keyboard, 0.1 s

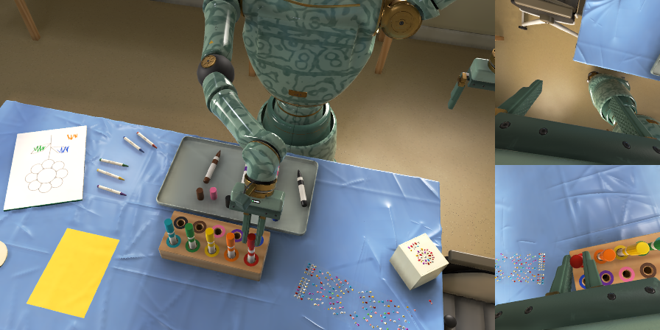R 15 888 458, -12 86 -49, -97 0 24, 18. L 548 743 726, 0 100 0, -97 0 23, 110. Base. Camera 1046, 0 80 60, 100 -1 0

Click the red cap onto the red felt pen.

R> f7 x18
